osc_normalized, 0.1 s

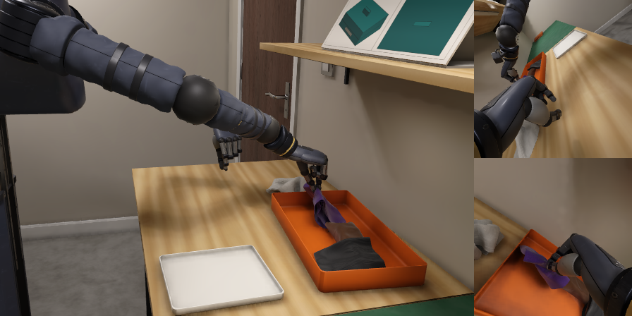R 719 -73 98, 25 -1 -97, 97 -3 25, 0, tips 15 41 126, 16 54 126, 6 45 63, -10 43 56, -22 42 51. L 509 150 95, 3 -21 -98, -12 97 -21, 10, tips 15 -29 125, 15 -65 125, 7 -44 74, -10 -40 66, -21 -39 60. Base. Camera 265 -1173 520, 20 94 -28, 98 -20 2

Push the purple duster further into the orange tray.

[0.021, -0.004, 0.016, -0.002, -0.012, 0.000, 1.00, 0.000, 0.000, 0.000, 0.000, 0.000, 0.000, 0.000, 0.000, 0.000, 0.000, 0.000, 0.000, 0.000, 0.000, 0.000, 0.000, 0.000, 0.000, 0.000, 0.000, 0.000, 0.80, 0.000, 0.000, 0.000, 0.000, 0.000, 0.000, 0.000, 0.000, 0.000, 0.000, 0.000, 0.000, 0.000, 0.000, 0.000, 0.000, 0.000, 0.000]
